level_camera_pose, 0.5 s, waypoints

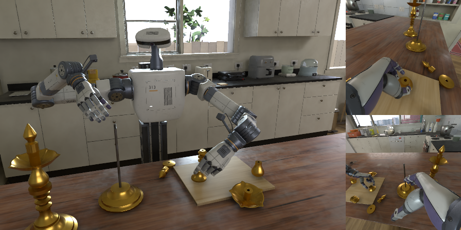R -248 236 862, 63 77 8, 13 0 -99, 96, tips 15 -12 123, 21 106 124, 4 106 125, -13 107 122, -28 104 102. L 94 451 810, -51 78 35, 56 0 83, 24, tips 15 -20 124, 15 -74 125, 6 -43 73, -10 -40 66, -22 -40 58. Base. Camera 505, 0 29 96, 100 2 0
R438559466563577508513500401096t500500500i500500500m500500500r500500500l500500500 L523613453449578535556500583024t500500500i500500500m500500500r500500500l500500500 B500500500

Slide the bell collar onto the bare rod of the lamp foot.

L524615453448578535556500583015t500493500i500506500m500499502l501501501
